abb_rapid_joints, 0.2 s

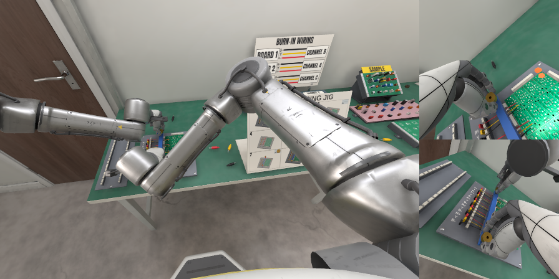R joints 91 11 -104 114 48 -87 138, 487 144 45, -1 1 -100, 99 -10 -1, 18, tips 16 32 134, 26 67 135, 7 67 135, -11 45 63. L joints 83 49 -108 103 37 -48 96, 706 144 44, 0 1 -100, -99 10 0, 18, tips 16 -33 134, 26 -67 136, 7 -68 135, -11 -44 64. Torso joints 712. Base. Camera 134 -9 598, 65 -10 -75, -15 -99 0
T_ROB_R: MoveAbsJ [91.0,11.0,-104.4,113.5,47.7,-87.1,137.6], vmax, fine, tool0;
T_ROB_R: g_MoveTo 18.3;
T_ROB_R: Set_thumb [15.6,32.3,133.8];
T_ROB_R: Set_index [25.7,66.8,135.1];
T_ROB_R: Set_middle [6.9,66.7,135.0];
T_ROB_R: Set_ring [-10.8,44.6,62.8];
T_ROB_L: MoveAbsJ [82.6,49.3,-107.8,102.6,36.9,-47.8,95.6], vmax, fine, tool0;
T_ROB_L: g_MoveTo 18.1;
T_ROB_L: Set_thumb [15.7,-33.1,133.7];
T_ROB_L: Set_index [25.7,-67.0,135.5];
T_ROB_L: Set_middle [7.1,-67.8,134.9];
T_ROB_L: Set_ring [-10.8,-44.3,63.6];
Set_torso [711.6];
Set_base [0.0,0.0,0.0];

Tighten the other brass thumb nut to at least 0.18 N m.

T_ROB_R: MoveAbsJ [88.6,4.1,-97.3,104.2,63.4,-102.4,156.6], vmax, fine, tool0;
T_ROB_R: g_MoveTo 4.7;
T_ROB_R: Set_thumb [15.6,33.7,133.4];
T_ROB_R: Set_index [25.6,66.8,135.1];
T_ROB_R: Set_ring [-10.8,43.6,64.4];
T_ROB_L: MoveAbsJ [87.8,51.0,-117.2,98.0,42.6,-19.3,69.3], vmax, fine, tool0;
T_ROB_L: g_MoveTo 4.3;
T_ROB_L: Set_thumb [15.7,-33.9,133.7];
T_ROB_L: Set_index [25.7,-66.9,135.5];
T_ROB_L: Set_ring [-10.8,-44.1,65.1];
Set_base [0.0,-0.2,0.0];
